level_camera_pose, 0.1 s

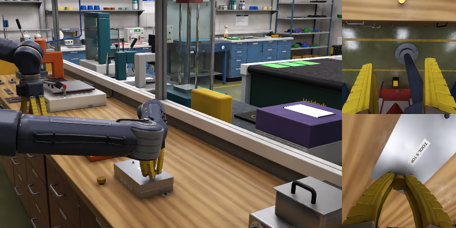R -67 609 1390, 0 100 0, 53 0 85, 22. L -475 404 1345, 0 100 0, 62 0 -79, 110. Camera 682, 0 26 97, 100 -1 0
R483652597500600500553500585022 L381601586500600500562500421110

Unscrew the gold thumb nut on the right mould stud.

R483653597500600500505500600002
